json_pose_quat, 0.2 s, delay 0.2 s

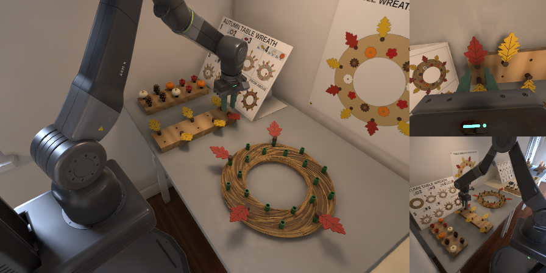R 619 40 67, 1 7 -100, -99 16 0, 28. Base. Camera 71 -503 618, 46 58 -67, 77 -64 -3
{"arm": {"position": [0.619, 0.040, 0.067], "rotation": [0.026, -0.647, 0.761, 0.022], "gripper": 0.028}, "base": [0.000, 0.000, 0.000]}

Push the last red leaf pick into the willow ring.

{"arm": {"position": [0.620, 0.042, 0.042], "rotation": [0.027, -0.651, 0.758, 0.023]}}
